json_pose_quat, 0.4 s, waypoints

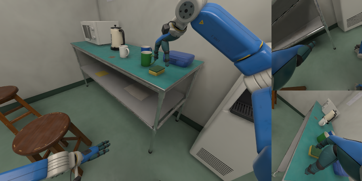R 592 -202 922, 2 -8 -100, 97 24 0, 82, tips 15 0 126, 21 93 128, 4 101 126. L 372 171 437, -10 -14 -99, -82 57 0, 28, tips 55 -104 75, 26 -141 101, 4 -153 102. Base. Head -8 36. Camera 139 -12 1082, 80 -11 -59, -14 -99 0
{"right": {"position": [0.592, -0.202, 0.922], "rotation": [0.030, 0.615, 0.788, -0.027], "gripper": 0.082, "thumb": [0.015, 0.000, 0.126], "index": [0.021, 0.093, 0.128], "middle": [0.004, 0.101, 0.126]}, "left": {"position": [0.372, 0.171, 0.437], "rotation": [0.077, 0.462, -0.882, 0.040], "gripper": 0.028, "thumb": [0.055, -0.104, 0.075], "index": [0.026, -0.141, 0.101], "middle": [0.004, -0.153, 0.102]}, "base": [0.000, 0.000, 0.000], "head": [-0.138, 0.628]}

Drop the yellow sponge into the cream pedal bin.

{"right": {"position": [0.659, -0.237, 0.910], "rotation": [0.054, 0.608, 0.791, -0.044], "gripper": 0.078, "thumb": [0.015, 0.005, 0.126], "index": [0.021, 0.097, 0.126], "middle": [0.004, 0.095, 0.125]}, "left": {"index": [0.027, -0.144, 0.097]}}
